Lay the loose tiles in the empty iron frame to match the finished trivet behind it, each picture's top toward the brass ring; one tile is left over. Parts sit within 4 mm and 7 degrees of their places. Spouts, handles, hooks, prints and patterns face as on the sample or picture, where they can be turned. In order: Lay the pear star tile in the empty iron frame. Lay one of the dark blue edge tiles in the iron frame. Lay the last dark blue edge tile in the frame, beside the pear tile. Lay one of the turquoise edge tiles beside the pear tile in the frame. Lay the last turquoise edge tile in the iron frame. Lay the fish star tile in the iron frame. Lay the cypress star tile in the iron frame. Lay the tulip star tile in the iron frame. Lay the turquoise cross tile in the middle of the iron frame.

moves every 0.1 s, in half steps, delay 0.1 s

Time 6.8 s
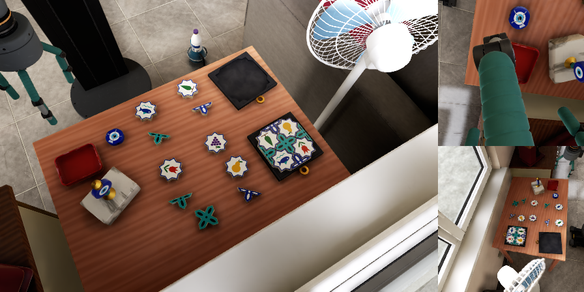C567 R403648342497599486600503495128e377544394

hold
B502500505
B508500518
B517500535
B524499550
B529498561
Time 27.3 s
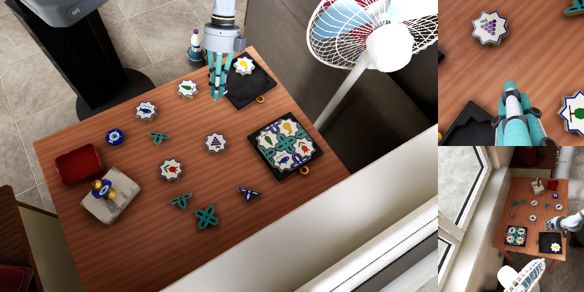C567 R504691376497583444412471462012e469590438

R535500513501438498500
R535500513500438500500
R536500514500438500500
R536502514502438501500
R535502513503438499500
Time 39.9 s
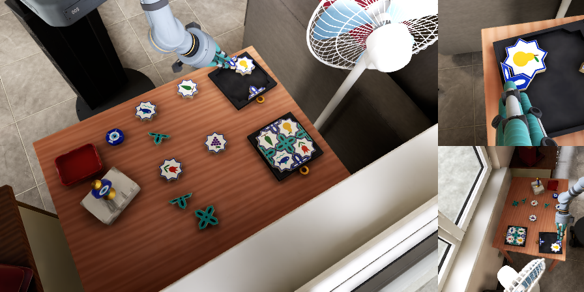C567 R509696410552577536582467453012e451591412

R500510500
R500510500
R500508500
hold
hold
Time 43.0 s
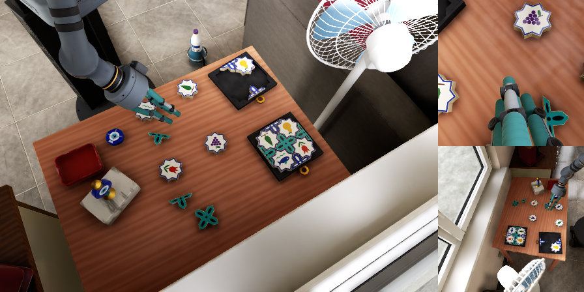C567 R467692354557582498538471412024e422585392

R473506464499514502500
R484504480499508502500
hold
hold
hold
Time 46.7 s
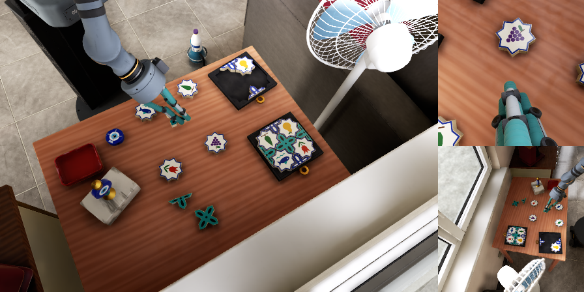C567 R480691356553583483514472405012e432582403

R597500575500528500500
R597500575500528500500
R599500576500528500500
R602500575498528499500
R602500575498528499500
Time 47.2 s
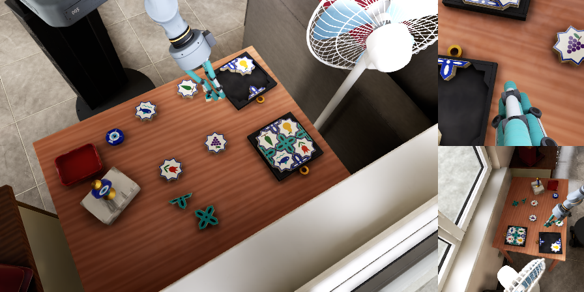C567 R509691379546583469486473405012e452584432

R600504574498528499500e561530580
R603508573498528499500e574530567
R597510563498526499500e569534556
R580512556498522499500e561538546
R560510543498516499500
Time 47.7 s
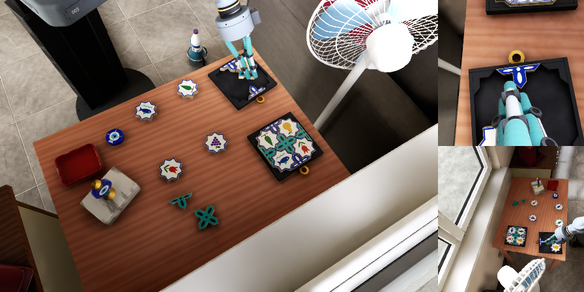C567 R533693398538583459464472411012e467591447

R539504525499510497500
R520502513501504498500
hold
hold
hold
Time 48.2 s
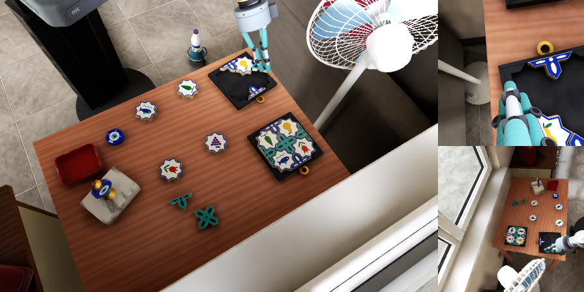C567 R543694405534583455456472415012e474595452

R500502500
R500504500500496500500
R500506500
R497508501
R500510500
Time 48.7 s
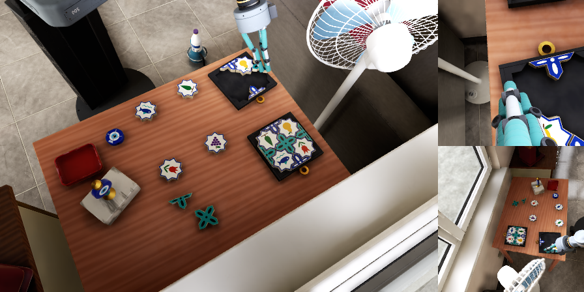C567 R543695405535583456457472414012e474596452

R500508500
R500508500
R500508500
R500510500
R500510500
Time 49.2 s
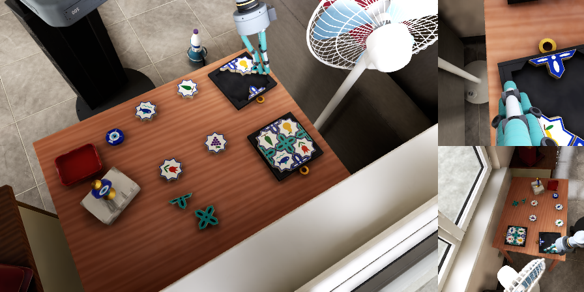C567 R543698405535583456457472414012e474598452

R500506500
hold
hold
R500500500500500500525
hold
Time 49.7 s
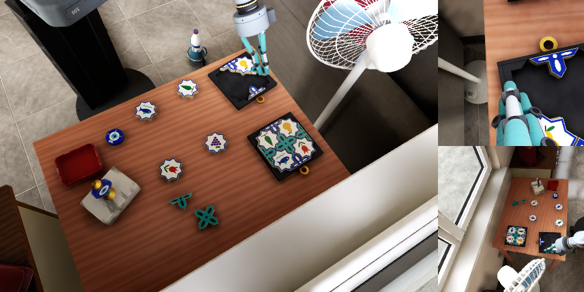C567 R543699405535583456457472414012e474599452

hold
hold
hold
hold
R500498500
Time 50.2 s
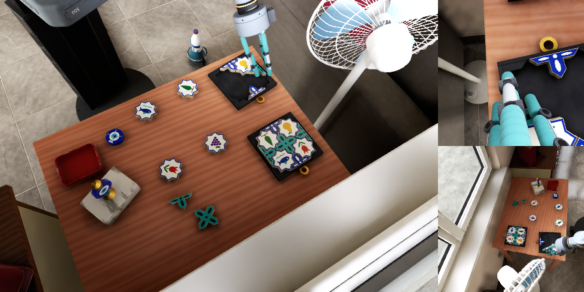C567 R543699405535583456457472414037e474599452

R500494500
R499486497
R498478496
R491474485500502500500
R480474468498502499500
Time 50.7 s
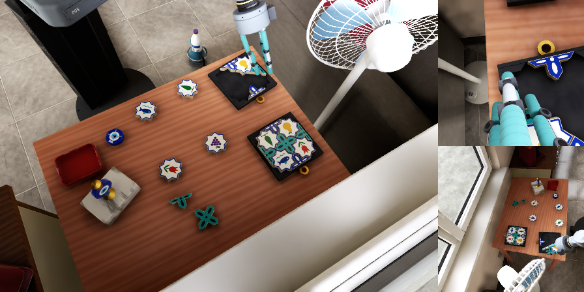C567 R542695405535583456457472414037e474597452

R466478445497504498500
R452482424497506498500
R441490407497508498500
R436496399497508498500
R434498396495508497500
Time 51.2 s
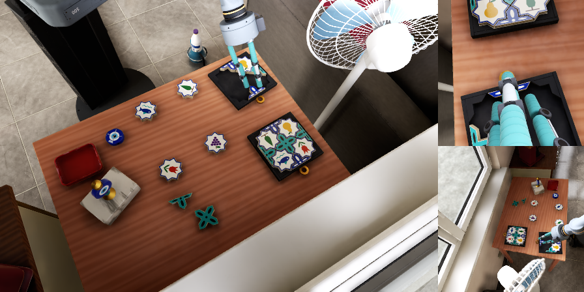C567 R531691385534581452452471417037e467592444

R433500393495508497500
R434500396495508497500
R433500393494510498500
R435498394494510498500
R436498397495508497500
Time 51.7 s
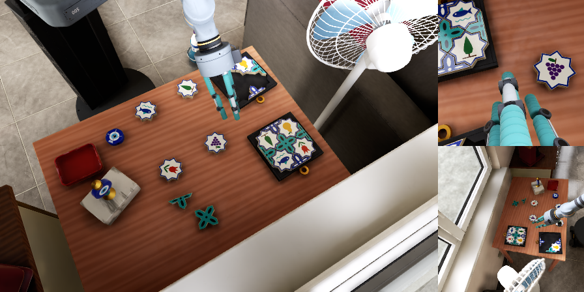C567 R513690356533577445445468423037e458595430

R434500396495508497500
R435498394494510498500
R433500393494510498500
R436502397495508497500
R433502393495508497500
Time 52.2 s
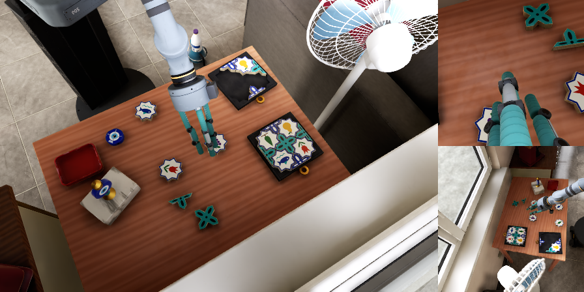C567 R495690327529574439438466429037e450599413

R434506396495508497500
R442508405494508498500
R452506419494506498500
R464504438497504498500
R476504460498504499500
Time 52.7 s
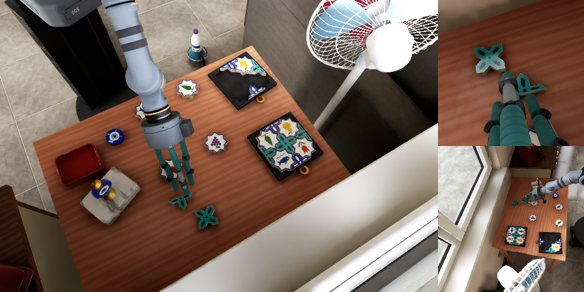C567 R480692301526571435433465435037e444604395

R488502478
hold
hold
hold
hold
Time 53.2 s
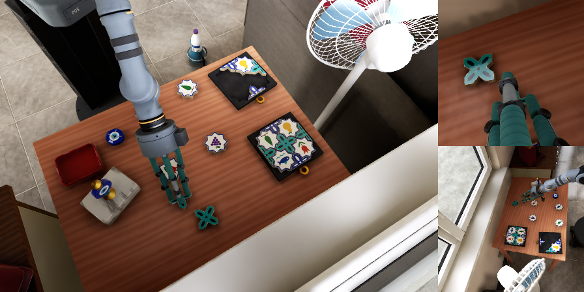C567 R477692297526570434432464436037e442605391

R506506487
R510514473
R510522470
R508522477
R507520490
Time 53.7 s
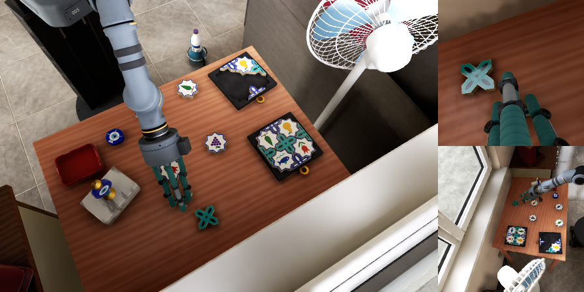C567 R479697291526571434432465436037e444609385

R502518497498500499500
R500516500
R500510500
hold
hold
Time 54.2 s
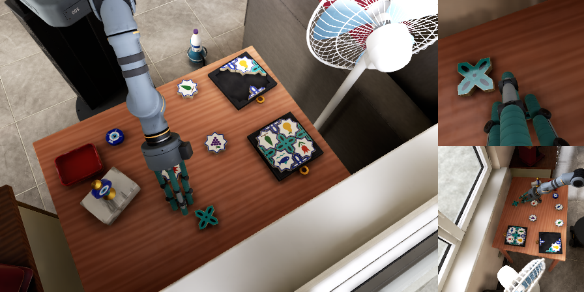C567 R480700291526570434432464436037e444613385

hold
R499500502500500500478
R500500500
R500500500
hold
hold
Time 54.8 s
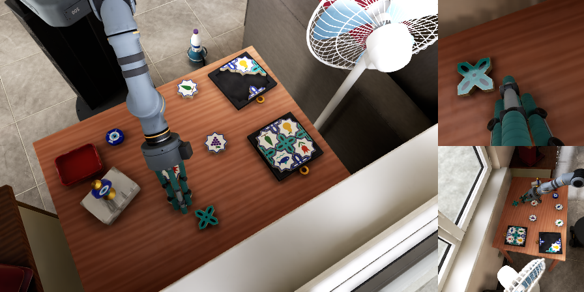C567 R480700291526570433432464436026e444613385

hold
R500496500
R500492500
R500482500
R501474503500498500500
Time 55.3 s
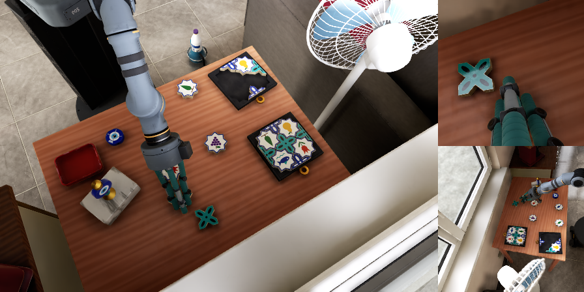C567 R480699291526570433432464436025e444612385

R506468516500492500500
R513468535500482500500
R520472558500470500500
R529480581502458501500
R535488597502448501500e476474534
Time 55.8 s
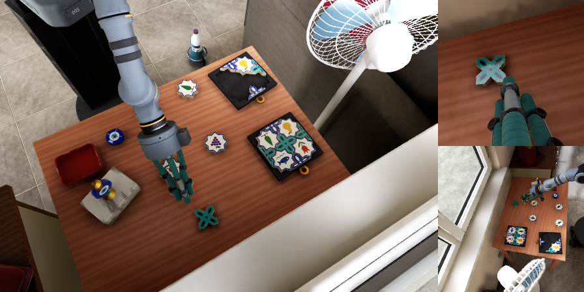C567 R483691301537570438444464426025e440602391

R539496609503442499500
R539502613503440499500
R540502611502438501500
R541502610502440501500
R542502613503440499500e496494502
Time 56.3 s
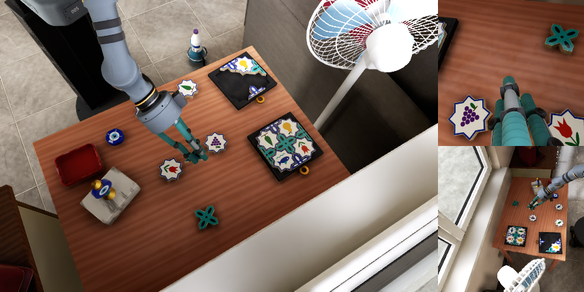C567 R493690330562570465490463407025e435597397

R542500615501438498500e503500502
R541502614503438499500e510502499
R542502613502438501500
R542504613500438500500
R541508610501440498500
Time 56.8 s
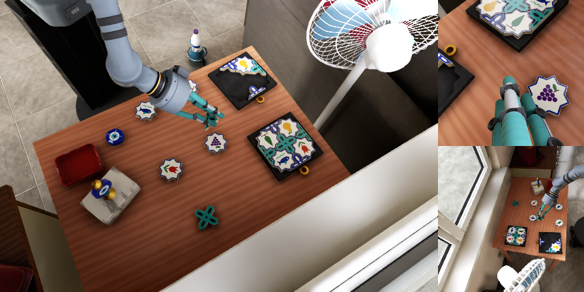C567 R504690360571571504541464416025e439597398

R539512609503440499500
R537514602502444501500
R534514588500452500500e541522510
R525512568500464500500
R515508543500478500500
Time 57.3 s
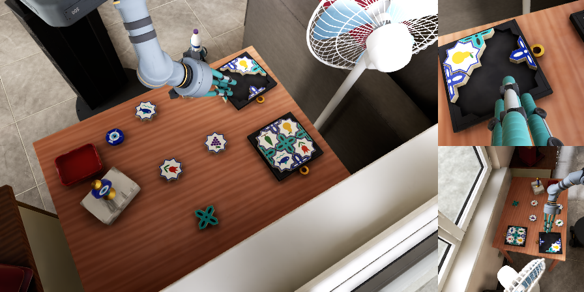C567 R512693385561571536575464444025e448600398

R508504522501488498500
hold
hold
hold
R501502498
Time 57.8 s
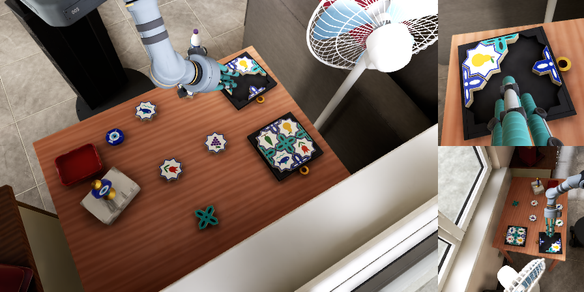C567 R514694392557570543580464453025e451602398

R501504498
R500506500
R500508500
R500510500
R500510500
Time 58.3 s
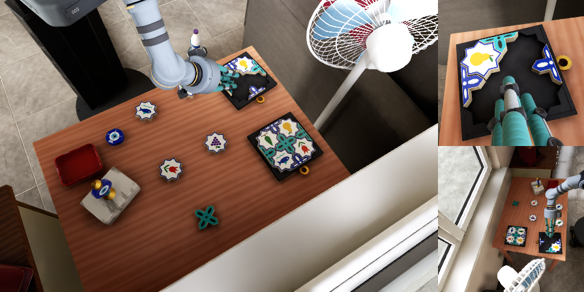C567 R515695391557570542580464452025e451603398

R500508500
R500508500
R500508500
R500510500
hold
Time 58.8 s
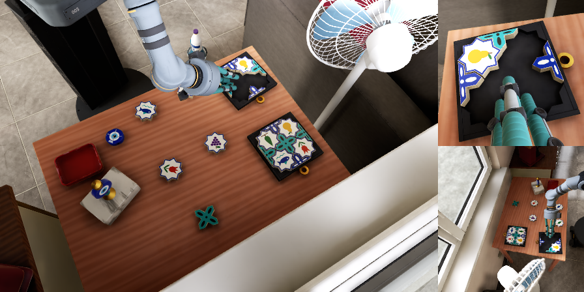C567 R515698391557570543580464452025e452605397

hold
hold
R500502500500500500510
R500502500500500500508
hold
hold
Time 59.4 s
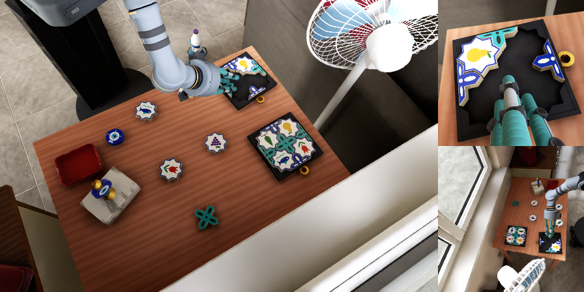C567 R515699391557570542580464452031e452606397

R500498500
R500494500
R500490500
R497482501
R492474497500504500500
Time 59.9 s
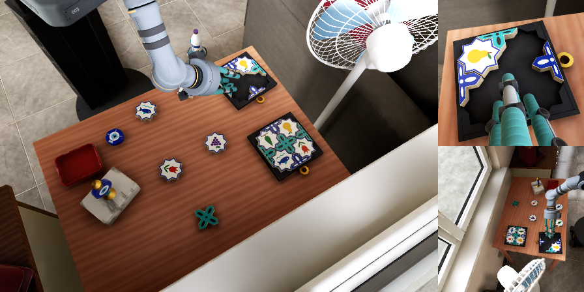C567 R515698391557570542580464452033e452605397

R477470492499512502500
R459472490497522505500
R436476485496534507500
R420482480496542509500
R408490474498550511500e433452549
